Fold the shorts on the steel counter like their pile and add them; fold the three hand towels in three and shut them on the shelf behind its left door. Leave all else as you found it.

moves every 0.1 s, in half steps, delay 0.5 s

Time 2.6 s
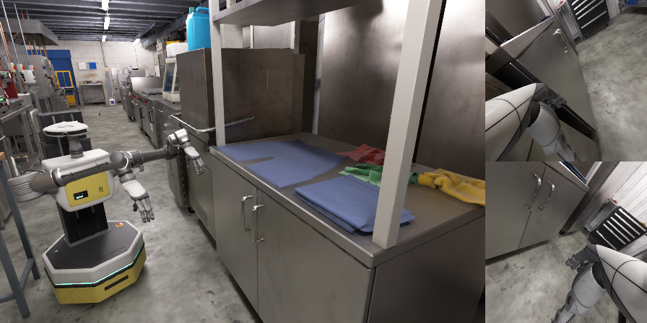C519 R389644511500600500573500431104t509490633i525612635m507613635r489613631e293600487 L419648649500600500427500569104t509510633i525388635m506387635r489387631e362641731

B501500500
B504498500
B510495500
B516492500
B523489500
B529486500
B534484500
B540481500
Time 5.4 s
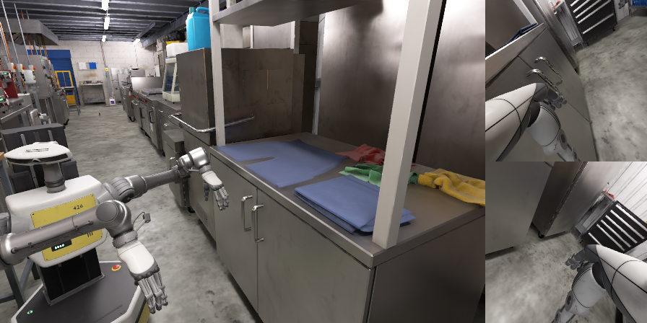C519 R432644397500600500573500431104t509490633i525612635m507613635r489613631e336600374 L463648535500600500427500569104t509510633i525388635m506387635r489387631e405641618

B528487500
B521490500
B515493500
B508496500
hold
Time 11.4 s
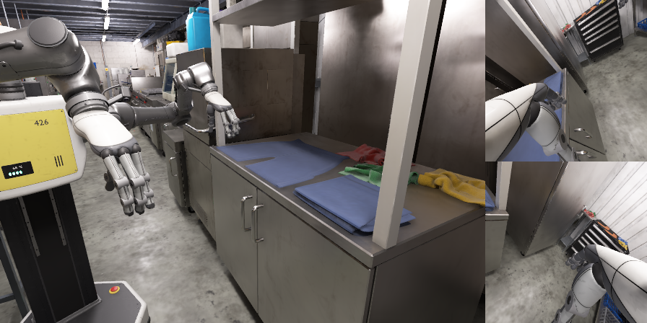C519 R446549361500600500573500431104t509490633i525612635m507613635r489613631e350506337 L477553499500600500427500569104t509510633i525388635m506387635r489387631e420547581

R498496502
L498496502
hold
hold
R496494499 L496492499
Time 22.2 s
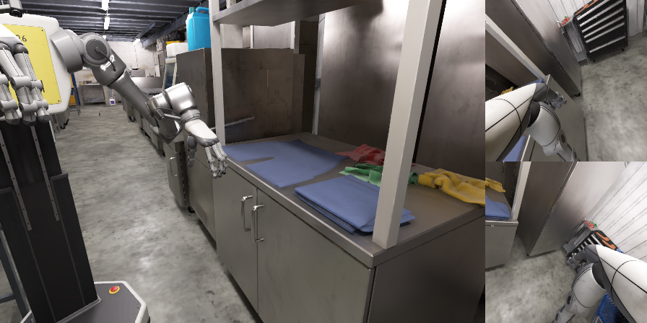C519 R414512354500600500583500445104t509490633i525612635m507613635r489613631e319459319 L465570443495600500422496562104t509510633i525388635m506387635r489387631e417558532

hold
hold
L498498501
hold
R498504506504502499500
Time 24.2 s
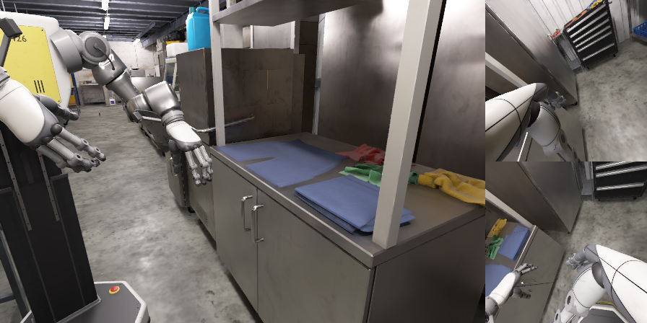C519 R420526386531541586550570448104t509490633i525612635m506613635r489613631e315490317 L459568426500600500427500569104t509510633i525388635m506387635r489387631e421561518

R491408364674538533500
R483460347675532535500
R473506352673526537500
R464544375669522536500e459582540
R456574403659522535500e462580543
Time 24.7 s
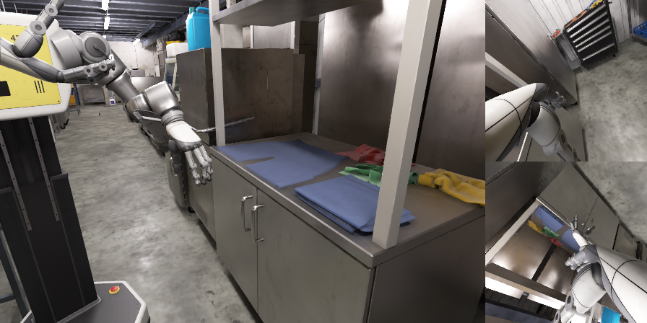C519 R426479385573443537534578553104t509490633i525612635m506613635r489613631e306508319 L459568426500600500427500569104t509510633i525388635m506387635r489387631e421561518

R449608424641524538500e462572543
R445636438615530542500e462564543
R441660447591536550500e464558544
R434670462576536554500e468550543
R427664478563532554500e470544539
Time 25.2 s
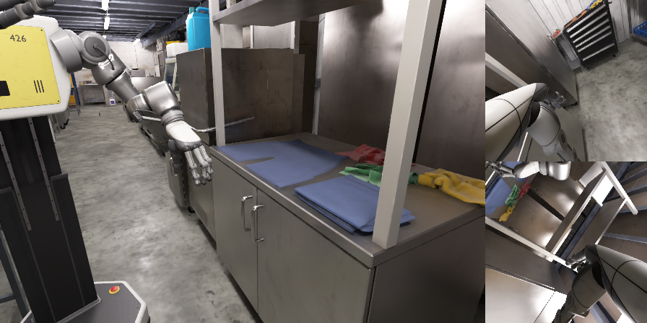C519 R421479344586497449546462580104t509490633i525612635m506613635r489613631e293525325 L458568426500600500427500569104t509510633i525388635m506387635r489387631e421561518

R420652495553526553500e473536534
R418632509545520551500e476530531
R420612518538516547500e479524527
R424590523534514541500e482518524
R434570524527510535500e488514519
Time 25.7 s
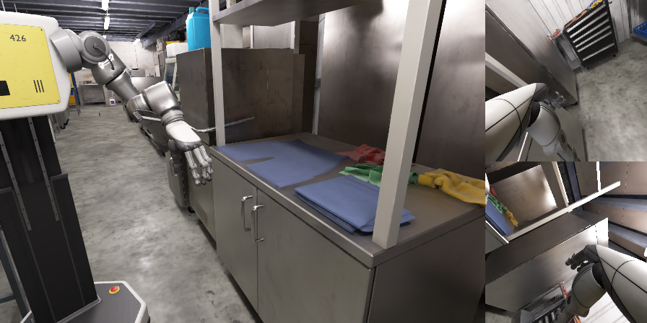C519 R404523329554575462583445509104t509490633i525612635m506613635r489613631e282541336 L458568426500600500427500569104t509510633i525388635m506387635r489387631e421561518

R448552522521508529500e492510512
R461536518515506521500e496508507
R476520512509502513500e499504504
R488506507
hold
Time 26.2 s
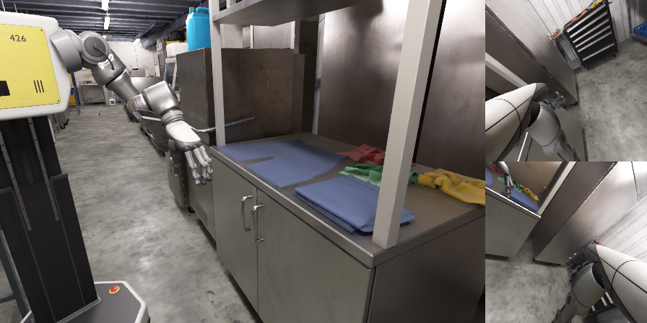C519 R382556334513599491597485481104t509490633i525612635m506613635r489613631e274550345 L458568426500600500427500569104t509510633i525388635m506387635r489387631e421561518

hold
hold
hold
R499498502
R501498502
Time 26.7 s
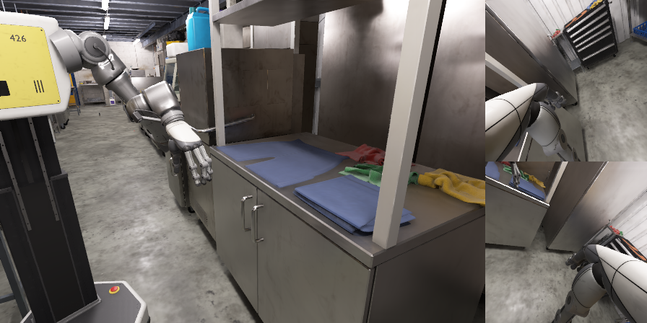C519 R374563337500600500597500477104t509490633i525612635m506613635r489613631e271552348 L458568426500600500427500569104t509510633i525388635m506387635r489387631e421561517

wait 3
B501500503
B504500509
B508501517
B512502525
L502500501 B515502533
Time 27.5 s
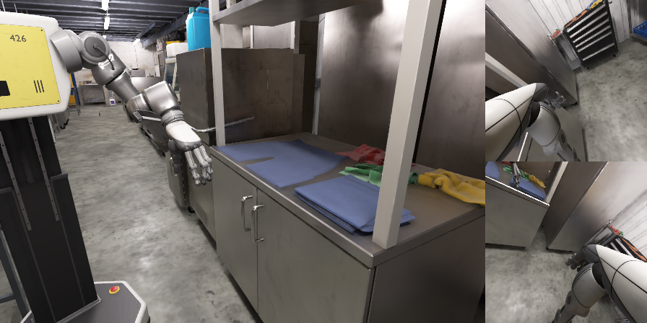C519 R375563337500600500597500477104t509490633i525612635m506613635r489613631e272552348 L458568426500600500427500569104t509510633i525388635m506387635r489387631e421561518

B518502540
B521503548
B525504555
B527504561
B530505566
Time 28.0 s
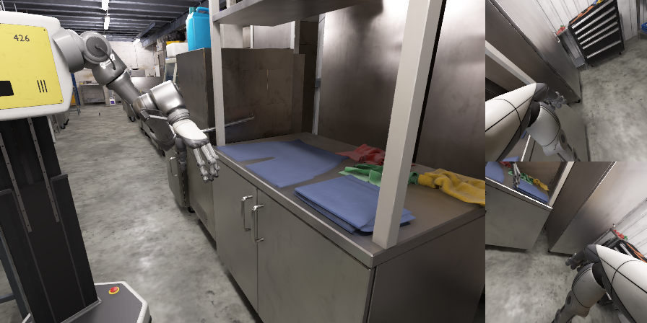C519 R385563339500600500599500483104t509490633i525612635m506613635r489613631e280552344 L464568433500600500423500564104t509510633i525388635m506387635r489387631e421561520

B532505570
B533506575
B534506579
B536506581
B537506582
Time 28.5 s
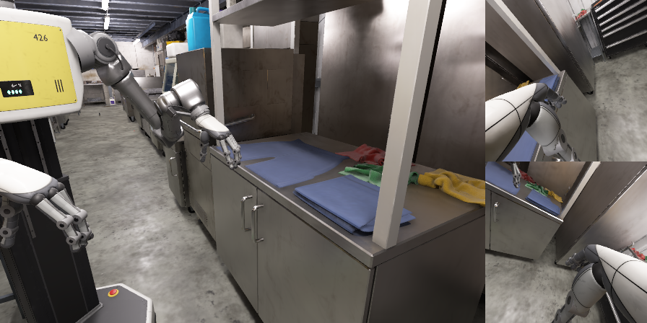C519 R421563348500600500600500503104t509490633i525612635m506613635r489613631e314552333 L479568456500600500412500548104t509510633i525388635m506387635r489387631e419561533

B537507583
B537507583
B537506583
B536506581
B535506579
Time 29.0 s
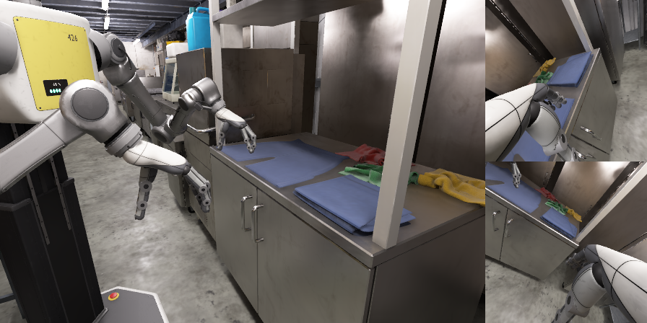C519 R467563374500600500595500532104t509490633i525612635m506613635r489613631e368552329 L492568494500600500402500520104t509510633i525388635m506387635r489387631e413561550

B534506575
B532505570
B530505567
B527505561
B524504555
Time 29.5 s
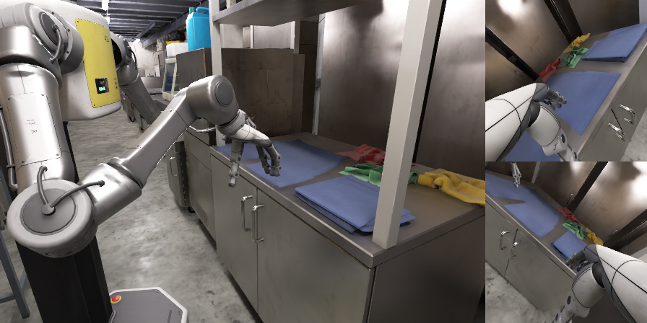C519 R506563415500600500581500559104t509490633i525612635m506613635r489613631e426552342 L493568537500600500401500489104t509510633i525388635m506387635r489387631e400561566

B521503548
B518502541
B515502534
B512502526
B508501517
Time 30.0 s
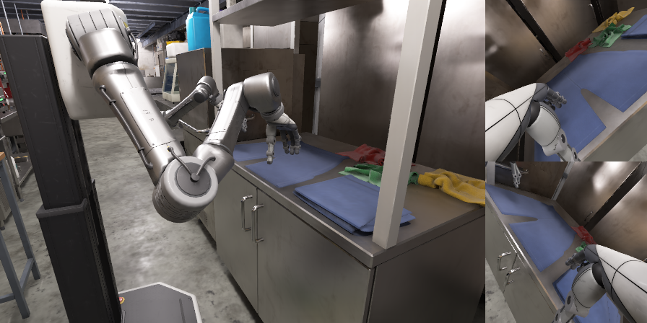C519 R528563456500600500563500577104t509490633i525612635m506613635r489613631e470552366 L484568571500600500406500465104t509510633i525388635m506387635r489387631e387561576

B504500509
hold
hold
hold
hold
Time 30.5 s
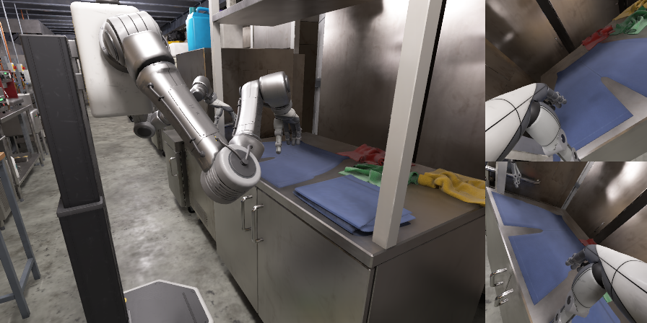C519 R534563479500600500553500585104t509490633i525612635m506613635r489613631e490552384 L476568587500600500412500453104t509510633i525388635m506387635r489387631e378561580

hold
E493503
E472509
E440517
E406526
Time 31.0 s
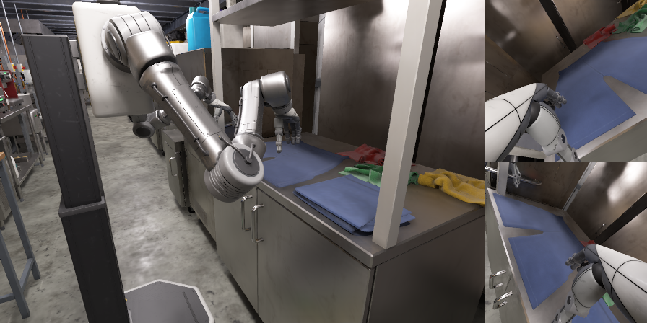C519 R534563481500600500552500586104t509490633i525612635m506613635r489613631e493552386 L475568588500600500412500452104t509510633i525388635m506387635r489387631e377561580

E379534
E363539
E360540
E370537
E393530
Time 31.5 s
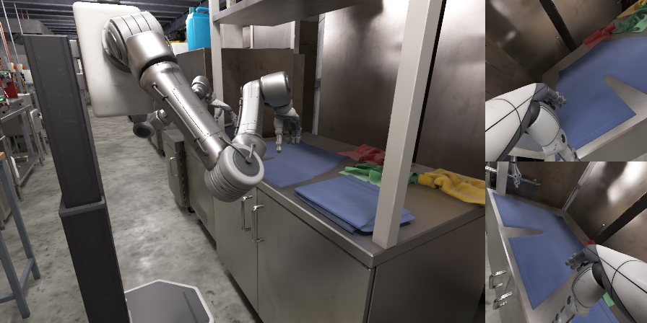C519 R534563481500600500552500586104t509490633i525612635m506613635r489613631e493552386 L476568588500600500412500452104t509510633i525388635m506387635r489387631e377561580

E427521
hold
hold
hold
hold
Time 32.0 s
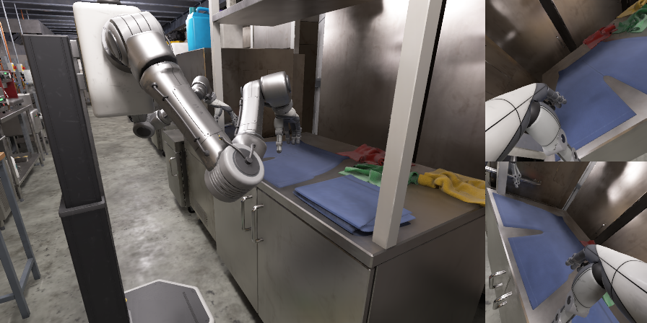C519 R534563481500600500552500586104t509490633i525612635m506613635r489613631e493552386 L476568588500600500412500452104t509510633i525388635m506387635r489387631e377561580

hold
hold
hold
R515500510498498499500t500503501i500497501m500496500r500496500 L501498485504514497500t500497501i500503501m500503500r500503500
R531502522499496497500t501507501i500493501m500493500r500493500 L506498472508526498500t501493501i500507501m500507500r500507500
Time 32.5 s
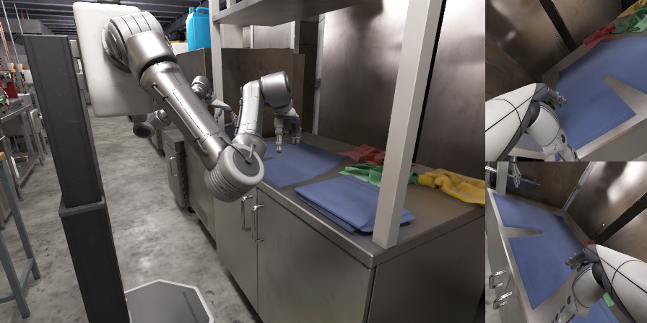C519 R534563481500600500552500586104t509490633i525612635m506613635r489613631e493552386 L476568588500600500412500452104t509510633i525388635m506387635r489387631e377561580

R537502527499494497500t501509500i500490500m500491500r500491500 L508500468508532498500t501491500i500510500m500510500r500510500
R537502527499494497500t502510500i500490499m500490500r500490500 L508500468508532498500t502490500i500510499m500510500r500510500
R536502526500494496500t502509500i500491499m500490500r500490500 L507500467509532496500t502491499i500509499m500510500r500510500
R536502526500494496500t502510500i500491500m500489500r500490500 L507498467507532495500t502490500i500509500m500510500r500510500
R536500526498494495500t502510500i500491500m500489500r500490500 L507500467507532495500t502490500i500510500m500511500r500510500
R537502527t502510500i500490500m500489500r500489500 L508500468506532497500t502490500i500510500m500511500r500511500
R537502527499496497500t501509500i500495500m500495500r500495500 L508500468508532498500t501496500i500505500m500505500r500505500
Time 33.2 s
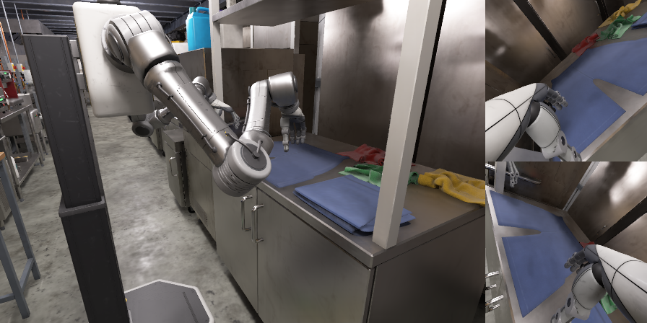C519 R541563485501600499549500587088t510499634i525602636m506604635r489604631e497550390 L478568583502600505405503469088t510501634i525398636m506396635r489396631e376560582

R537502525500494496500t501503500i500495500m500495500r500495500 L508498468509532496500t500497500i500505500m500505500r500505500
R537500525500494496500t500503500 L507498467507532495500t500497500
R536500526500494496500t500502500m500498500 L507498467506532497500t501496500
R536500526500494496500t501511499i500494500m500497500r500499500 L506500469506532497500t500495500i500503500m500502500
R536502526500496496500t500499500i501500500m500499500 L506500469506532497500t500500501i500501500m500501500
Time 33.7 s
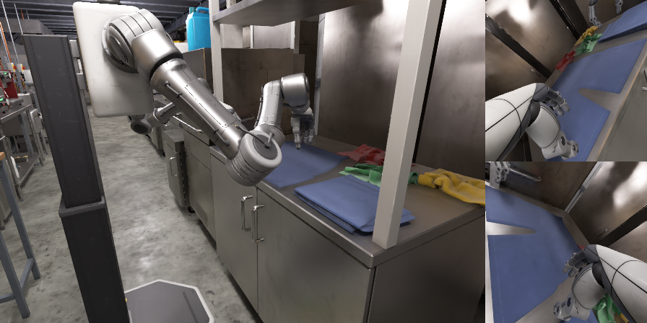C519 R552564493504600498545500589057t513514634i525587635m506587635r489587631e503547397 L480568574508599512400508499056t513486634i525413635m506413635r489413631e374558585

R536502526500496496500t500498500i500501500 L507500470506530497500t500498500i500501500
R537500527500494496500i500502500m500501500 L507498470509530496500t500501500i500499500m500499500
R538502526497494496500 L507500467509532496500
R536502526497494496500 L508498468506532497500t500501500
R536500526500496496500 L508500468506532497500
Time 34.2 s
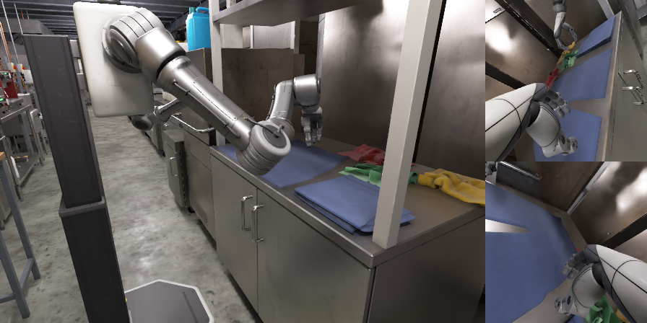C519 R563565500507600497539500592043t514523634i525581635m506582635r489584631e509543405 L483568566515597517405510530047t513481634i525418635m506417635r489416631e374554589

R537500525500496496500 L507500470508532498500
R537502525500494496500 L506498469508532498500
R536500526500494496500 L506498469506532497500
R536500526500494496500 L508498468506532497500
R536500526500496496500 L508500468509532496500
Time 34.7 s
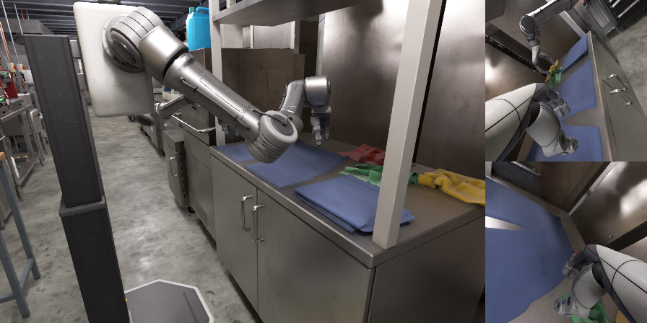C519 R573566508510599496534500594048t513519634i525583635m506583635r489584631e515539414 L486568558524595519418509557048t513481634i525417635m506417635r489416631e378550594

R536502526500496496500 L507498470509532496500
R537502525498494495500 L507498470506532497500
R537500525498494495500 L506498469506532497500
R534500525500496496500 L506500472506528497500
R520498513 L503500481505518498500
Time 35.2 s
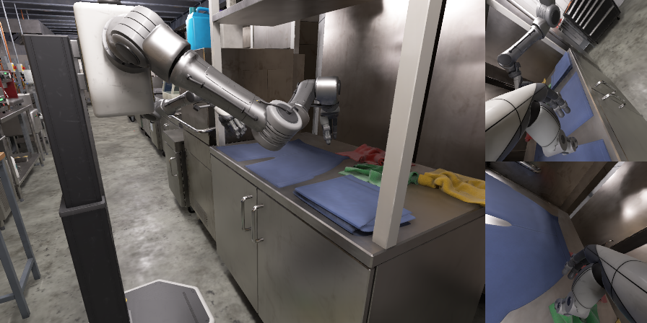C519 R584567515513599496529500596048t513519634i525583635m506583635r489584631e519534423 L489568549532593518439505579048t513481634i525417635m506417635r489416631e384544599

hold
R497496496
hold
hold
L500498500
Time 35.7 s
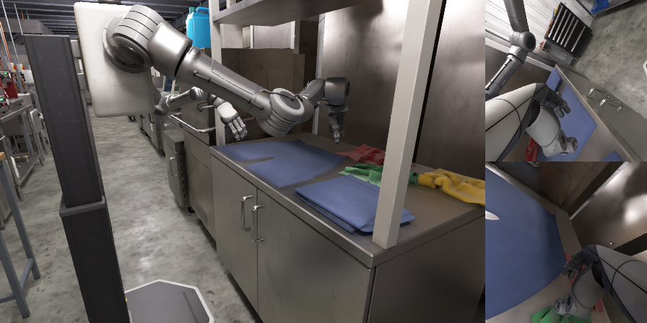C519 R594568522516599495525500597048t513519634i525583635m506583635r489584631e523527435 L492568542540591515464500593048t513481634i525417635m506417635r489416631e392539603

L499498502
L499498502
hold
hold
B501500501
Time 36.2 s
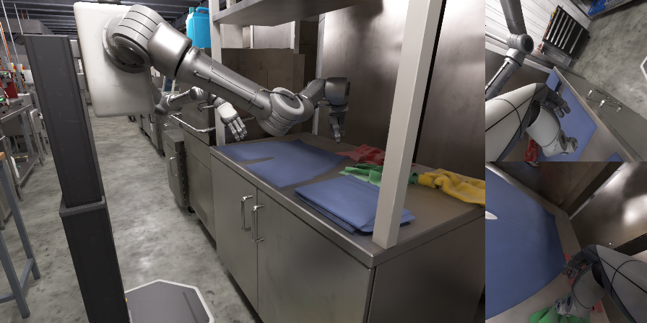C519 R594568522517598496525500597048t513519634i525583635m506583635r489584631e523527436 L491568541540590515465500594048t513481634i525417635m506417635r489416631e393539603

B504500509
B510499522
B518498537
B525498551
B530499561
L499500502 B533499568
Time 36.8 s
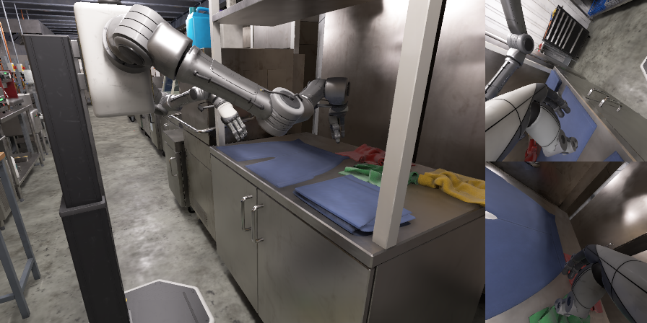C519 R594568523517598496525500597048t513519634i525583635m506583635r489584631e523527436 L492568542540590515465500594048t513481634i525417635m506417635r489416631e393538603

B534498571
B533498570
B531499565
B526499555
B520498543
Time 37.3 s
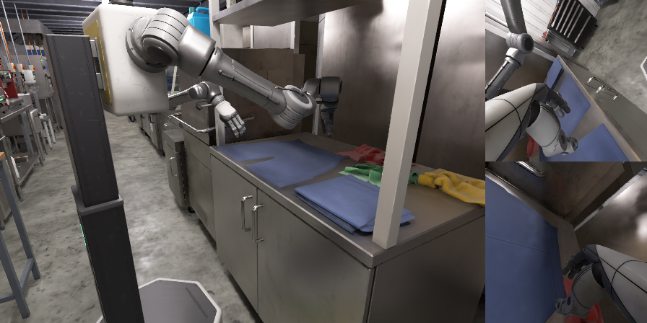C519 R593569557517599499510500599048t513519634i525583635m506583635r489584631e535527461 L489568561537591521451500587048t513481634i525417635m506417635r489416631e381538607

L499498496500500500500 B514499529
B507500514
hold
hold
hold
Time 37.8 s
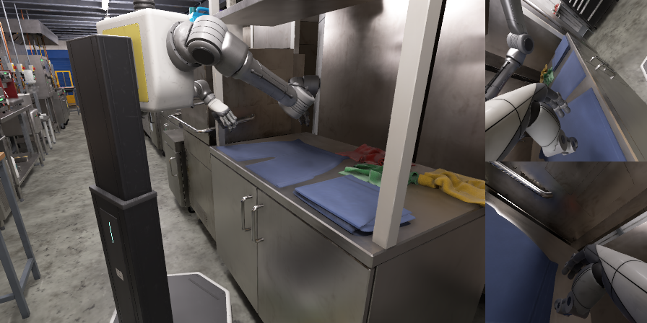C519 R579569612517598502486500599048t513519634i525583635m506583635r489584631e547527504 L477568590531591529431500572048t513481634i525417635m506417635r489416631e361538608

R500500500500498500500
hold
hold
hold
hold
